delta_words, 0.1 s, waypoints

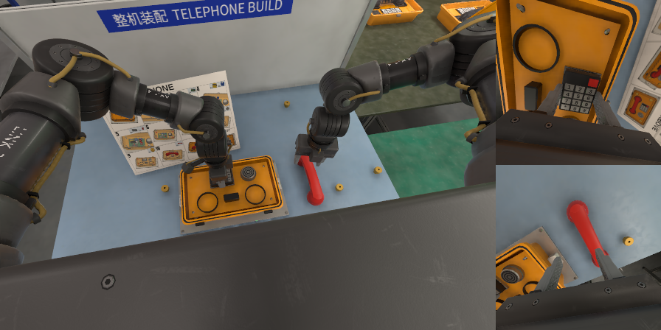R 197 626 328, -1 100 1, 100 1 -10, 62. L -92 668 294, -1 100 1, -17 -1 99, 57. Base. Camera 1559, 0 89 45, 100 0 0

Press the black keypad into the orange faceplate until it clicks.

R left 1 down 1 away 2 tipaway 0 L down 11 tipaway 0 close 11 B500500500
